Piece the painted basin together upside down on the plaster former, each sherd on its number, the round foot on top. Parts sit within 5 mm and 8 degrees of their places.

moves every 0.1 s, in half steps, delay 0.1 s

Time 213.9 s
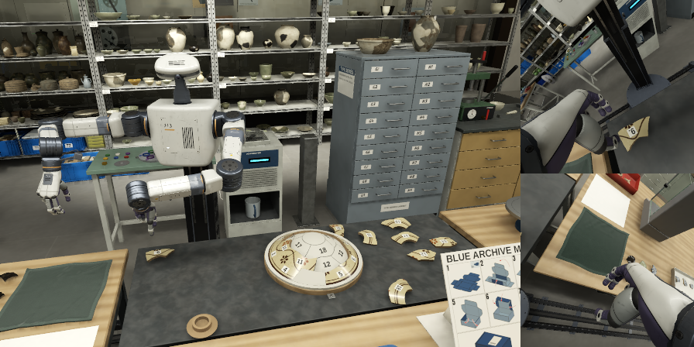C523 R315652550502594534492534406046t515516624i524577625m507578625r490540566l478539560e274603630 L396674543500600500522500402046t515484624i524423625m506423625r490460567l479461560e470625550

L502522500
L510544498
L516564496500500498500
L514570496
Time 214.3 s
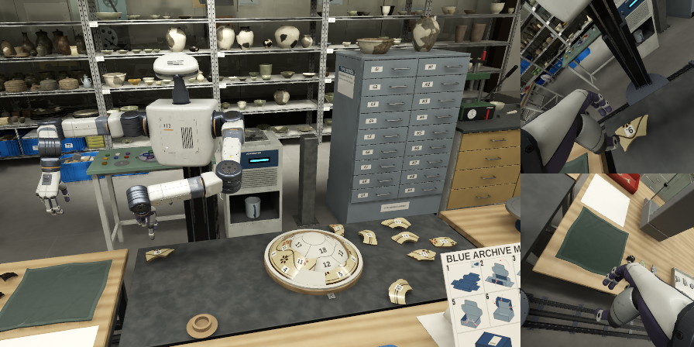C523 R314652550503594534492534406046t515516624i524577625m507578625r490540566l478539560e274603630 L397680543500600500522500402046t515484624i524423625m506423625r490460567l479461560e471627551

L510572498
L506566500
L504556500500498498500e494518508
L504546500
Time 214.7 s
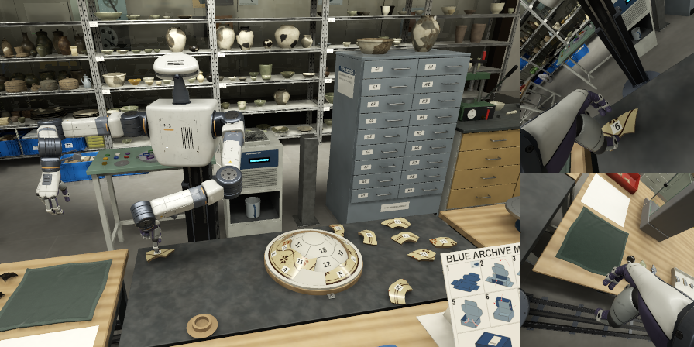C523 R314652550503594534492534406046t515516624i524577625m507578625r490540566l478539560e274603630 L399694542501600500522500402046t515484624i524423625m506423625r490460567l479461560e470633553

L502532500500500500500
L500524500
L500512500
hold
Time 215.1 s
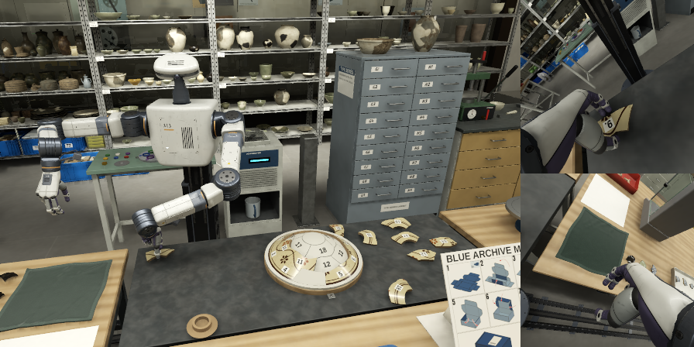C523 R314652550503594534492534406046t515516624i524577625m507578625r490540566l478539560e274603630 L399701542502600500522500402046t515484624i524423625m506423625r490460567l479461560e469636555

hold
L500500500
hold
Lt500495500i500505500m500505500
hold
Lt500495500i500505500m500505500
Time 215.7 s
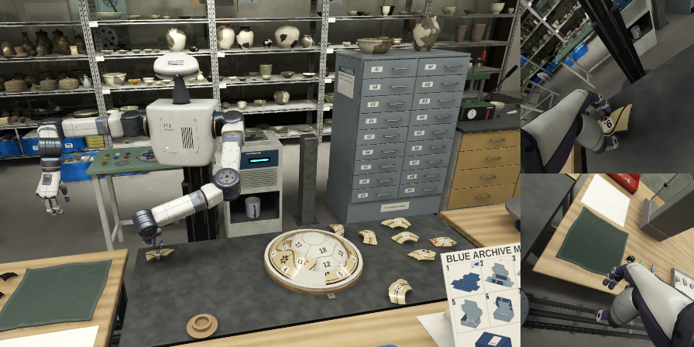C523 R314652550503594534492534406046t515516624i524577625m507578625r490540566l478539560e274603630 L399701542502600500522500402041t515482624i524425625m506425625r490460567l479461560e469636555

Lt500496500i500505500m500505500
Lt500501500i500505500m500499500
Li500505500m500499500
Lt500496499i500500499m500502499r500500499
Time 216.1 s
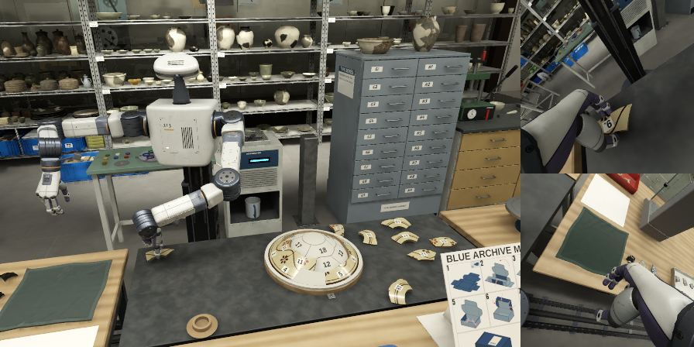C523 R314652550503594534492534406046t515516624i524577625m507578625r490540566l478539560e274603630 L399701542502600500522500402037t515481625i524431626m506427625r490460567l479461560e469636555

Lt501489498i500501499m500505499r500500498l500500498
Lt501485498i499503499m500507499r500500497l501500497
Lt501487498i499505499r500500497
L502484500t500489498i499506499m500507498r500500497l501499497
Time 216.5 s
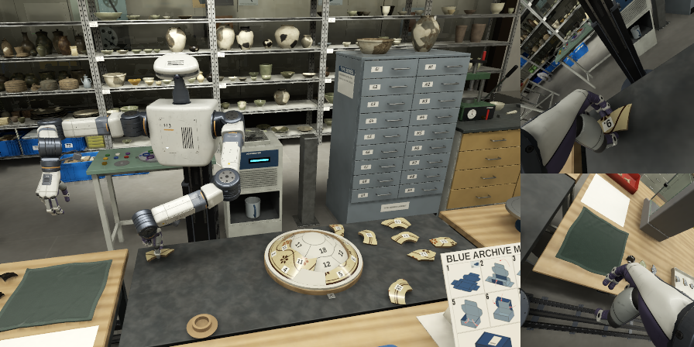C523 R314652550503594534492534406046t515516624i524577625m507578625r490540566l478539560e274603630 L399701542502600500522500402034t516478624i524430625m507428625r490460564l479461558e469636555

L504460500r500500497
L524440502498498500500r500500497l500500498
L558434508496496500500r500500497l500500498e578470492
L596442510492492498500e616468501
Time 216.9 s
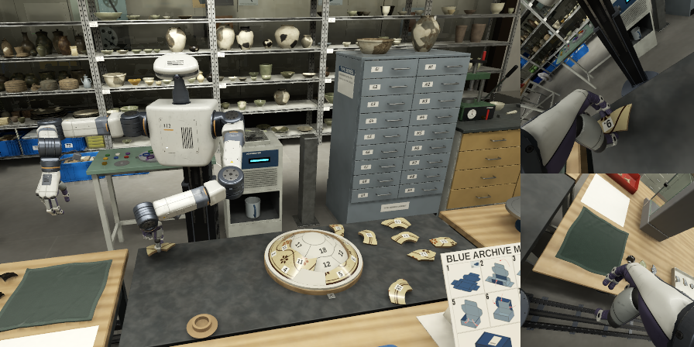C523 R314653550503594534492534406046t515516624i524577625m507578625r490540566l478539560e274603630 L402693543502600499523499403034t515479624i523431625m507428625r490460561l479460555e472634554

L624456515490488498500i500505499r500499497l500499498e638472517
L638468517490486498500e646476533
L640476517488484496500e642474547
L638480517486484496500t501489498r499499499l500499498e634472559
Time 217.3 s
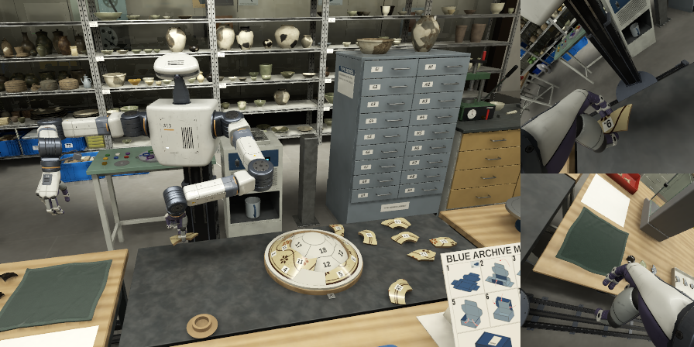C523 R314652550503594534492534406046t515516624i524577625m507578625r490540566l478539560e274602630 L428684545503600492531491405034t515479624i524431625m507428625r490459558l479459552e499628557

L642482517486482494500e630468573
L640486519486482494500e620466583
L642486517484480492500r500499499e610462592
L640488517484480492500e600458600
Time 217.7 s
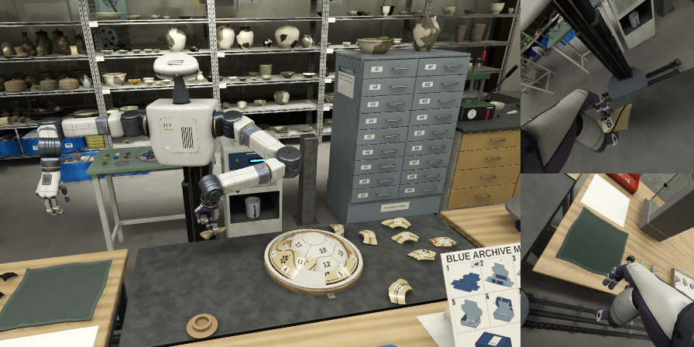C523 R314652550503594534492534406046t515516624i524577625m507578625r490540566l478539560e274602630 L457680549508598482542480412034t515479624i524431625m507428625r490458557l478458551e526621571

L642486515486480492500
L640488517486480492500
L638488517486482490500
L642488517488482490500
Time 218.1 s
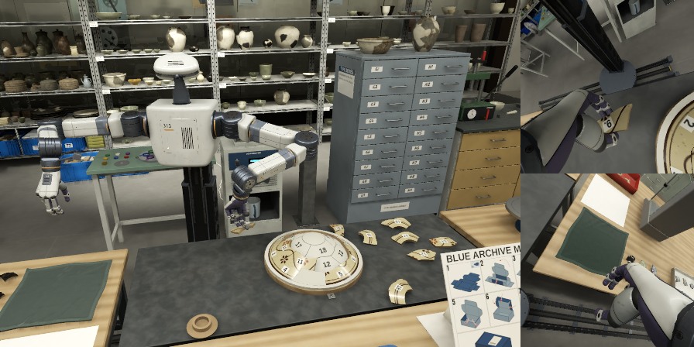C523 R314652550503594534492534406046t515516624i524577625m507578625r490540566l478539560e274603630 L486678551517595473553468421034t515479624i524431625m507428625r490458556l478458551e545613593

L640490515488484492500
L632492511490486492500
L616496509492490494500
L592502504496492496500
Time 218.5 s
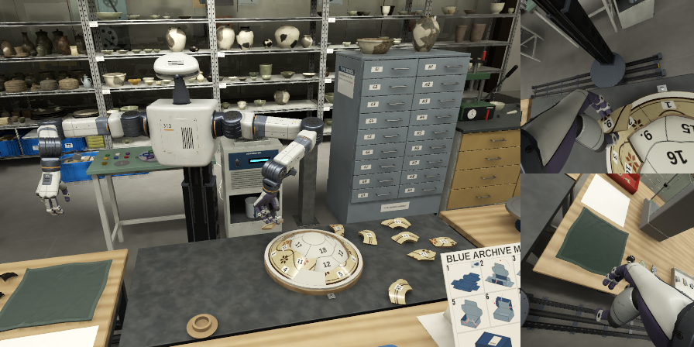C523 R314652550503594534492534406046t515516624i524577625m507578625r490540566l478539560e274603630 L514676554525591467559459430034t515479624i524431625m507428625r490458556l478458551e554604615

L566514498498496496500
L538516494498498496500
L516510496
hold
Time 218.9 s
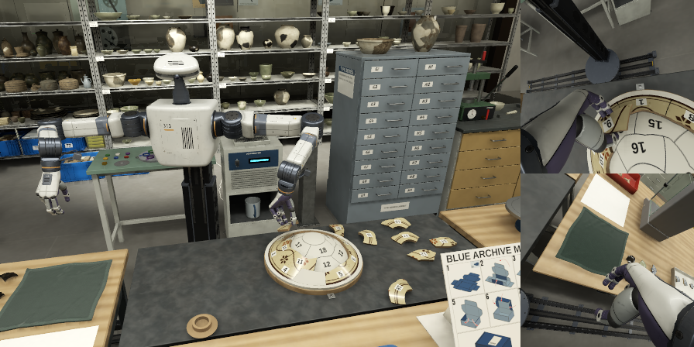C523 R314652550503594534492534406046t515516624i524577625m507578625r490540566l478539560e274603630 L526678554528590466560456433034t515479624i524431625m507428625r490458556l478458551e555601621

hold
hold
hold
L506510492
L512522486
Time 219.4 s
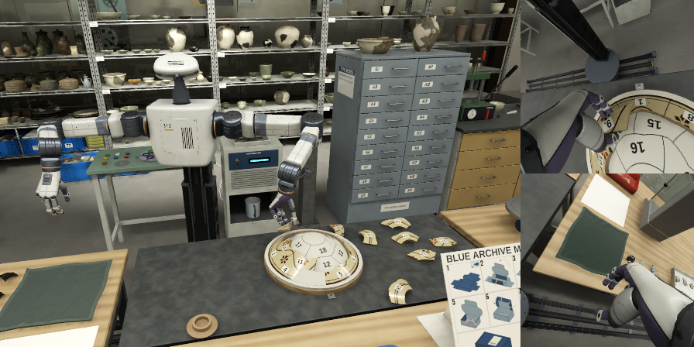C523 R314652550503594534492534406046t515516624i524577625m507578625r490540566l478539560e274603630 L527678554528590466560456433034t515479624i524431625m507428625r490458556l478458551e555601622

L514528486
L512524488
L510520490
L506514492500498500500
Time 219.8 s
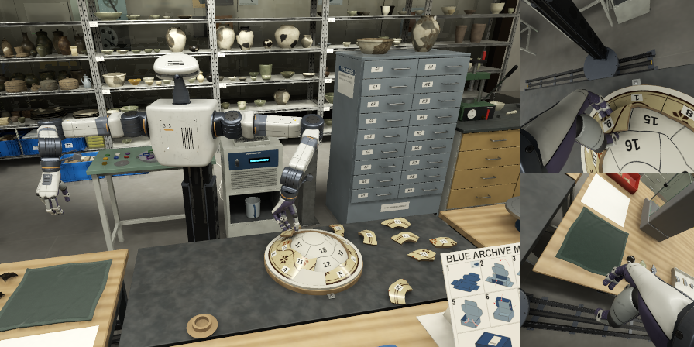C523 R314652550503594534492534406046t515516624i524577625m507578625r490540566l478539560e274603630 L529683551528590466560456433034t515479624i524431625m507428625r490458556l478458551e555603619

L498508492500494502500
L494504490500490502500
L494502494500492500500
L498500498
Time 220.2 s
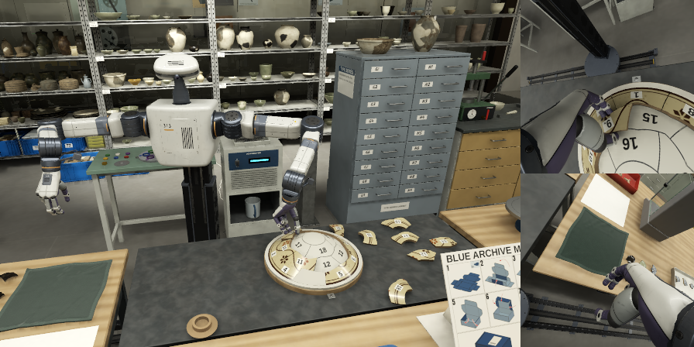C523 R314652550503594534492534406046t515516624i524577625m507578625r490540566l478539560e274603630 L529685549528590468563457435034t515479624i524431625m507428625r490458556l478458551e554604617

hold
hold
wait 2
L502500502
hold
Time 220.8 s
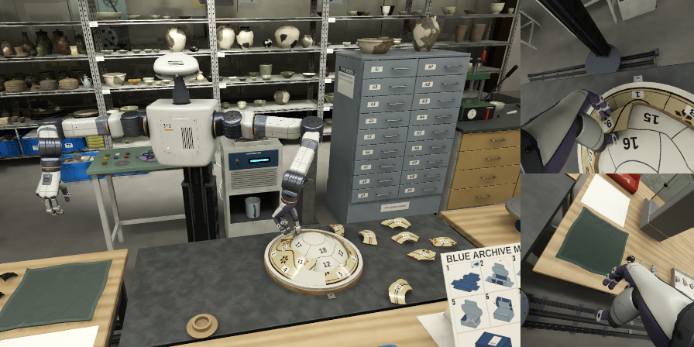C523 R314652550503594534492534406046t515516624i524577625m507578625r490540566l478539560e274603630 L529685549529590468563457436034t516479624i524431625m507428625r490458556l478458551e554604617

hold
hold
Rt500496500i500504500m500504500 Lt501491498i499503499m499505498r500499500
Lt500497500i500501500m500502500
Lt500501500i500499500m500499500r500501500
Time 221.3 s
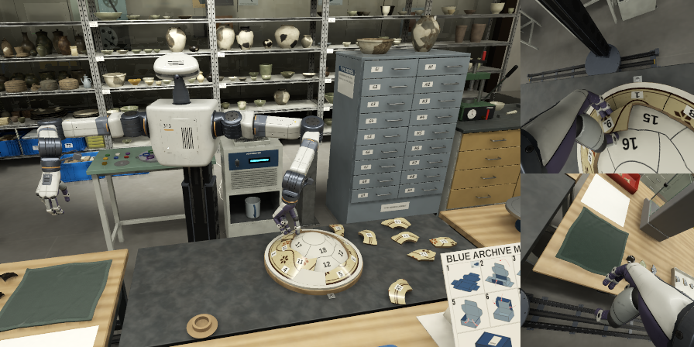C523 R314652550503594534492534406048t515515624i524578625m507579626r490540566l478539560e274603630 L529685549529590468563457436034t516479624i524431625m507428625r490458556l478458551e554604617

Rt500498500 Lt500503500i500497500m500497500r500501500
Lt500503500i500497500m500497500
Lt500502500
R504498500 Li500497500r500500503l500501503
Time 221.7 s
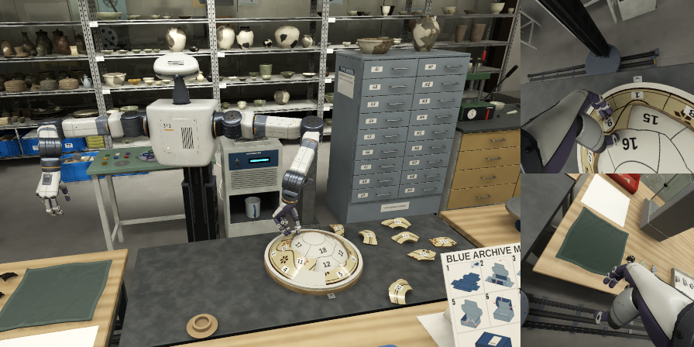C523 R314652550503594534492534406054t515512624i524581625m507582625r490540566l478539560e274603630 L529685549529590468563457436040t516482624i524428625m507425625r490458556l478458551e554604617

R520490500500498500500 L498496502r500501504
R542484498498494500500 L496494504t500499500r500503504l501502506
R572492498498486500500 L496490506r500501506l500501504
R600508498496480502500 L494486506l500500503
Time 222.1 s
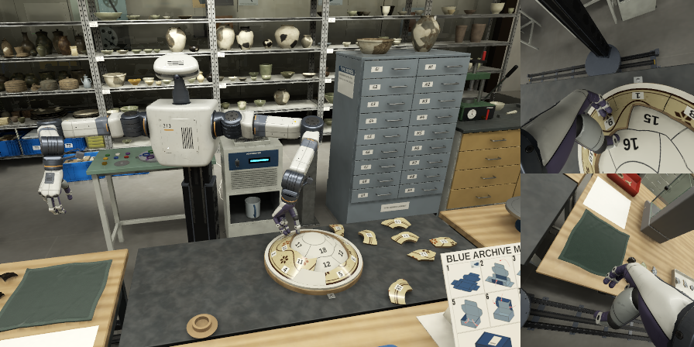C523 R318651550502594533494533406055t515512624i524581625m507582625r490540566l478539560e275603628 L529684550529590468563457436042t516482624i524425625m507425626r490460560l478460554e554604617

R620520497494472502500 L486472510500496500500l500500502
R632524495494466500500e526514418 L476460510500490500500r500500502
R636526497494462500500e536516408 L468454502502466502500
R638526497492458500500e544518404 L460454488502442502500l501500501
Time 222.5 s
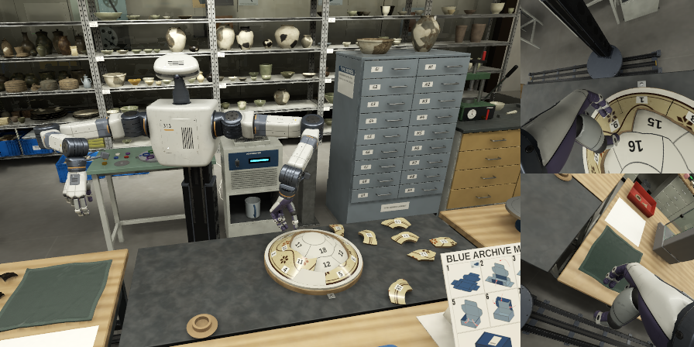C523 R340654549495595530511530405055t515512624i524581625m507582625r490540566l478539560e278605614 L526679552530590469565457438042t516482624i524425625m507425626r490460565l478460558e555602620

R640530497490454498500e552526406 L458458478502422504500
R636528497490452496500e560526410 L460464472502412504500
R636528499490450496500e568528412 L462466470502408504500l500501501
R636528499490450496500e578532414 L464468470502406504500
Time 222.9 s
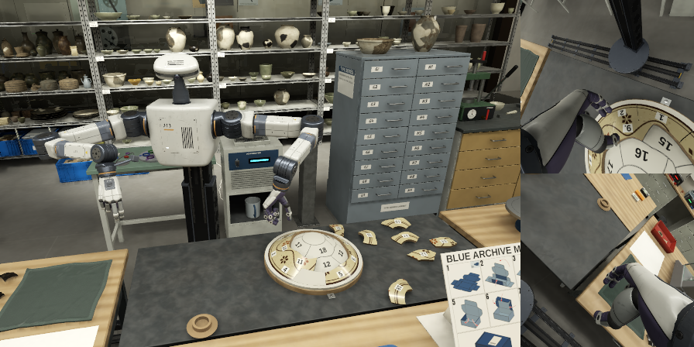C523 R369659548487597521541524412055t515512624i524581625m507582625r490540566l478539560e289610594 L518670549539591488588459476042t516482624i524425625m507425626r490460566l479460559e554603617

R634530497490450494500e582530422 L470470472500406504500
R636530497492450494500e584530428 L470472472500406504500
R634530497492450494500e588530436 L470472472498408504500
R634530499492450492500e596526442 L470470472498406504500
